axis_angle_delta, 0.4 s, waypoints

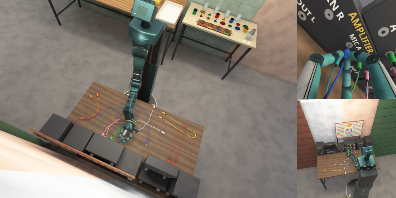R 633 120 103, 95 -4 -30, 11 -88 47, 8, tips 0 -16 152, 9 5 150, -9 5 152. Base. Camera 870 305 1374, -47 -10 -88, -39 91 11

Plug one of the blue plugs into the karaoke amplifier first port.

position: 0.9 0.0 0.1; rotation: -0.01 1.00 0.00 0.8; gripper: 0.0; thumb: 0.2 1.6 -0.8; index: -1.7 -1.7 -1.5; middle: 1.2 -0.4 -0.6
base: 0.0 0.0 0.0
